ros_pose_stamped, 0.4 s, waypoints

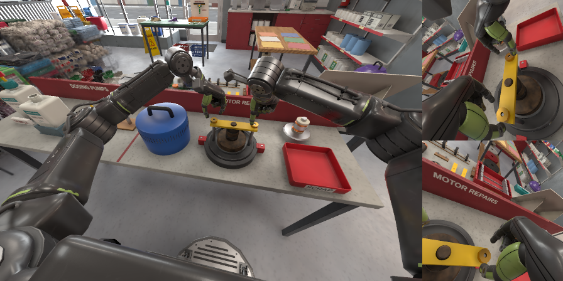R 551 -69 190, 0 0 -100, 93 -37 0, 26, tips 16 18 125, 16 75 126, 6 43 74, -10 40 67, -22 39 60. L 549 89 189, 0 0 -100, -56 83 0, 26, tips 15 -18 125, 15 -75 125, 6 -43 75, -10 -40 66, -21 -39 59. Base. Camera 101 16 526, 66 13 -74, 19 -98 0
right_pose: {position: {x: 0.5511, y: -0.0692, z: 0.1896}, orientation: {x: -0.827, y: -0.563, z: 0.003, w: 0.000}}
right_gripper: {position: 0.0263}
right_thumb: {thumb_x: 0.0155, thumb_y: 0.0179, thumb_z: 0.1247}
right_index: {index_x: 0.0155, index_y: 0.0752, index_z: 0.1256}
right_middle: {middle_x: 0.0059, middle_y: 0.0433, middle_z: 0.0745}
right_ring: {ring_x: -0.0099, ring_y: 0.0402, ring_z: 0.0666}
right_little: {little_x: -0.0215, little_y: 0.0389, little_z: 0.0599}
left_pose: {position: {x: 0.5489, y: 0.0895, z: 0.1892}, orientation: {x: 0.294, y: -0.956, z: 0.001, w: 0.001}}
left_gripper: {position: 0.0260}
left_thumb: {thumb_x: 0.0152, thumb_y: -0.0184, thumb_z: 0.1248}
left_index: {index_x: 0.0153, index_y: -0.0753, index_z: 0.1254}
left_middle: {middle_x: 0.0061, middle_y: -0.0435, middle_z: 0.0746}
left_ring: {ring_x: -0.0099, ring_y: -0.0401, ring_z: 0.0665}
left_little: {little_x: -0.0210, little_y: -0.0392, little_z: 0.0593}
base: {forward: 0.0000, left: 0.0000, turn_left: 0.000}

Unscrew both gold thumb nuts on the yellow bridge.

right_pose: {position: {x: 0.5504, y: -0.0741, z: 0.1629}, orientation: {x: -0.806, y: -0.592, z: 0.003, w: 0.002}}
right_gripper: {position: 0.0266}
right_thumb: {thumb_x: 0.0154, thumb_y: 0.0181, thumb_z: 0.1247}
right_index: {index_x: 0.0155, index_y: 0.0754, index_z: 0.1256}
right_middle: {middle_x: 0.0059, middle_y: 0.0442, middle_z: 0.0741}
right_ring: {ring_x: -0.0104, ring_y: 0.0403, ring_z: 0.0659}
right_little: {little_x: -0.0211, little_y: 0.0389, little_z: 0.0592}
left_pose: {position: {x: 0.5492, y: 0.0890, z: 0.1621}, orientation: {x: 0.312, y: -0.950, z: 0.001, w: -0.001}}
left_gripper: {position: 0.0261}
left_thumb: {thumb_x: 0.0151, thumb_y: -0.0186, thumb_z: 0.1248}
left_index: {index_x: 0.0151, index_y: -0.0759, index_z: 0.1255}
left_middle: {middle_x: 0.0060, middle_y: -0.0434, middle_z: 0.0751}
left_ring: {ring_x: -0.0107, ring_y: -0.0402, ring_z: 0.0661}
left_little: {little_x: -0.0215, little_y: -0.0391, little_z: 0.0590}
base: {forward: 0.0000, left: -0.0001, turn_left: 0.000}
